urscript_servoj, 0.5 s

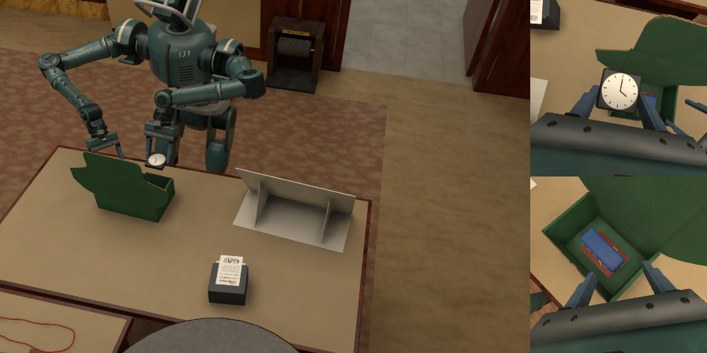R joints 82 48 -96 111 69 -47 10, 494 -96 140, 37 44 -82, 84 -53 10, 81. L joints 115 35 -110 115 -104 72 -96, 497 119 258, 50 1 -87, 3 -100 0, 67. Torso joints 420. Base. Camera 1584 849 1470, -67 -21 -72, -32 95 2
servoj([1.4328, 0.8303, -1.6799, 1.9357, 1.2073, -0.8253, 0.1702]) # right
rq_move(68) # right
servoj([2.0023, 0.6159, -1.9245, 2.0005, -1.8219, 1.2498, -1.6747]) # left
rq_move(99) # left
set_torso([0.420])
set_base([0.000, 0.000, 0.0000])

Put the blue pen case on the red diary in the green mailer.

servoj([1.3290, 1.0534, -1.5957, 2.0839, 0.8879, -0.7313, 0.5611]) # right
rq_move(57) # right
servoj([1.8236, 0.3546, -1.9830, 1.8833, -1.9965, 1.2044, -1.4499]) # left
rq_move(114) # left
set_base([0.000, 0.000, 0.0002])
